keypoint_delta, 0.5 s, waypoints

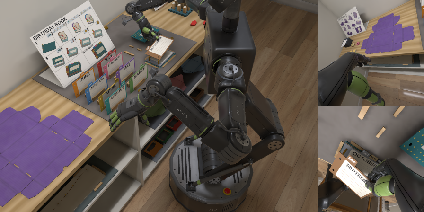R -27 1094 1552, 81 16 -57, -7 98 17, 0, tips 17 43 123, 22 55 126, 4 52 125, -12 50 121, -28 51 109. L -116 892 758, 0 100 0, 100 0 -1, 96, tips 15 12 123, 21 -106 124, 4 -106 125, -13 -107 122, -28 -104 102. Base. Camera 1990, -1 73 69, 100 2 0

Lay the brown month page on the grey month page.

R500504500500505501498504501t497528485i498480490m501493496r500497499l500500500 L501500499499500501499500501 B500500500
